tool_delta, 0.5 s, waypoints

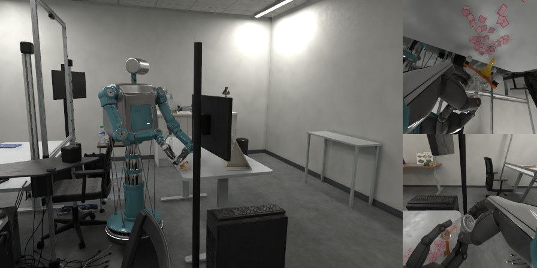R -195 512 2004, 64 77 -2, -5 1 -100, 39, tips 15 20 124, 24 75 125, 6 72 125. L -161 538 2013, -19 -13 -97, 65 -76 -2, 40, tips 16 -21 124, 24 -77 125, 6 -75 125. Base. Camera 626, 0 17 99, 100 -1 0

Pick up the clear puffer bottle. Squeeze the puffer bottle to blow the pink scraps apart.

R500500500500500500461t503533489i499484496m499484494 L500500500500500500460t502469490i499517497m499516495 B500500500
